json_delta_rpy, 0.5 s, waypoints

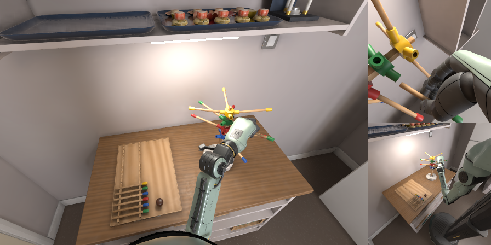R 525 -373 333, 33 -76 -56, 45 -40 80, 5, tips 19 40 149, 31 63 150, 8 65 149, -13 51 68. Base. Head -11 43. Camera 112 -15 821, 72 -14 -68, -19 -98 0

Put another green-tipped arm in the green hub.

{"arm": {"position": {"x": 2.9, "y": 0.8, "z": 2.8}, "rotation": {"roll": 0.4, "pitch": -1.1, "yaw": -2.0}, "grip": 0.00, "thumb": {"thumb_x": 2.0, "thumb_y": 13.0, "thumb_z": -4.0}, "index": {"index_x": -1.2, "index_y": -7.4, "index_z": -1.8}, "middle": {"middle_x": -0.6, "middle_y": -4.6, "middle_z": -2.1}, "ring": {"ring_x": 0.0, "ring_y": 1.0, "ring_z": 0.0}}, "base": {"forward": 0.1, "left": 0.0, "turn_left": 0.0}}
